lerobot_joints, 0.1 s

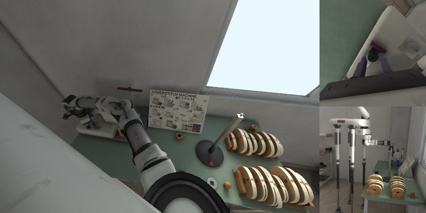R joints -53 87 -101 51 -88 80 -51, 393 663 858, 5 1 -100, 43 90 3, 36. Torso joints 687. Base. Head 29 46. Camera 241 39 1480, 61 33 -72, 48 -88 0
{"j1.pos": -52.8, "j2.pos": 87.1, "j3.pos": -100.9, "j4.pos": 50.7, "j5.pos": -88.3, "j6.pos": 79.7, "j7.pos": -50.6, "grip.pos": 32, "t1.pos": 686.7, "forward.pos": 0.0, "left.pos": 0.0, "turn_left.pos": 0.0, "pan.pos": 28.6, "tilt.pos": 45.7}

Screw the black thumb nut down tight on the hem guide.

{"j1.pos": -52.7, "j2.pos": 87.1, "j3.pos": -100.9, "j4.pos": 51.0, "j5.pos": -88.5, "j6.pos": 79.6, "j7.pos": -66.9, "grip.pos": 33, "t1.pos": 686.6, "forward.pos": 0.0, "left.pos": 0.0, "turn_left.pos": 0.0, "pan.pos": 28.6, "tilt.pos": 45.7}
